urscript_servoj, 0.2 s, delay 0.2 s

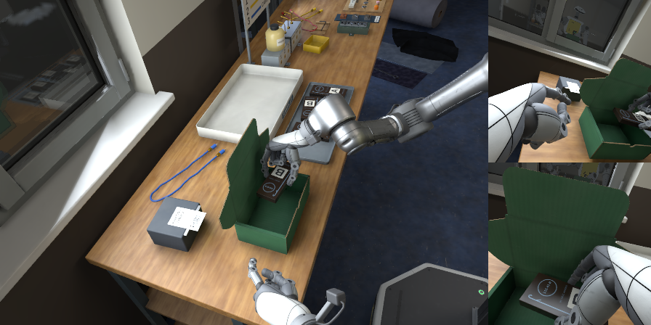R joints 32 13 -44 112 6 -90 76, 608 27 929, 7 39 -92, 99 -17 0, 34, tips 13 15 134, 16 83 136, 7 48 67, -11 46 60. L joints -4 81 -33 125 19 -5 109, 498 300 954, 11 -81 -57, -99 -14 0, 0, tips 27 -86 102, 31 -119 131, 5 -43 71, -11 -41 64. Torso joints 755. Base. Camera 363 619 1644, 35 -61 -71, -92 -38 -12
servoj([0.5670, 0.2198, -0.7652, 1.9607, 0.1062, -1.5627, 1.3292]) # right
rq_move(170) # right
set_thumb([0.013, 0.015, 0.134]) # right
set_index([0.016, 0.083, 0.136]) # right
set_middle([0.007, 0.048, 0.067]) # right
set_ring([-0.011, 0.046, 0.060]) # right
servoj([-0.0683, 1.4210, -0.5785, 2.1892, 0.3403, -0.0864, 1.8961]) # left
rq_move(255) # left
set_thumb([0.027, -0.086, 0.102]) # left
set_index([0.031, -0.119, 0.131]) # left
set_middle([0.005, -0.043, 0.071]) # left
set_ring([-0.011, -0.041, 0.064]) # left
set_torso([0.755])
set_base([0.000, 0.000, 0.0000])

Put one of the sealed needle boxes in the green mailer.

servoj([0.6183, 0.2200, -0.7675, 1.9084, 0.2313, -1.4686, 1.2260]) # right
rq_move(208) # right
set_thumb([0.013, 0.033, 0.132]) # right
set_index([0.018, 0.065, 0.133]) # right
servoj([-0.0697, 1.4202, -0.5773, 2.1906, 0.3392, -0.0875, 1.8959]) # left
set_thumb([0.027, -0.085, 0.102]) # left
set_middle([0.006, -0.043, 0.069]) # left
set_ring([-0.010, -0.041, 0.063]) # left
set_base([0.000, 0.000, -0.0002])
